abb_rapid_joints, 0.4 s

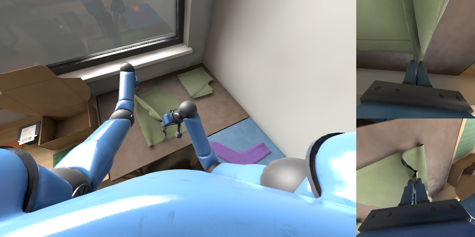R joints -29 6 127 24 -108 23, 403 62 164, 14 52 -84, -35 82 45, 10. L joints 4 46 54 -10 -85 18, 741 306 101, 25 20 -95, -39 92 9, 8. Torso joints 652. Base. Camera 97 -2 761, 50 -2 -87, -4 -100 0
T_ROB_R: MoveAbsJ [-28.9,6.3,127.2,24.1,-107.7,23.4], vmax, fine, tool0;
T_ROB_R: g_MoveTo 10.2;
T_ROB_L: MoveAbsJ [4.3,46.3,54.0,-10.4,-84.9,17.5], vmax, fine, tool0;
T_ROB_L: g_MoveTo 8.5;
Set_torso [652.4];
Set_base [0.0,0.0,0.0];

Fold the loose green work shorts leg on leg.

T_ROB_R: MoveAbsJ [-29.2,6.3,127.3,24.1,-107.8,23.5], vmax, fine, tool0;
T_ROB_R: g_MoveTo 5.4;
T_ROB_L: MoveAbsJ [4.7,45.8,54.8,-10.3,-85.1,17.1], vmax, fine, tool0;
T_ROB_L: g_MoveTo 4.3;
Set_base [0.1,0.0,0.0];
